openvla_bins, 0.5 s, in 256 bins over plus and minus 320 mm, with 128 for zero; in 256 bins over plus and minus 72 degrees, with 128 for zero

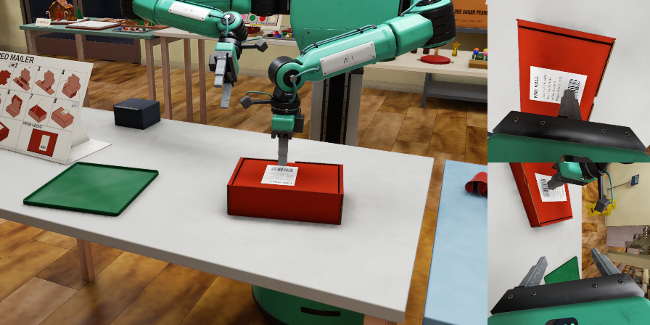R -56 -176 1274, -12 90 -41, -12 -43 -90, 90. L 93 -6 1197, -1 92 39, 18 -38 91, 0. Base. Camera 567, 0 -92 -39

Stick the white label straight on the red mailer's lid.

128 128 128 128 128 128 208 129 134 135 128 128 128 0 128 128 128
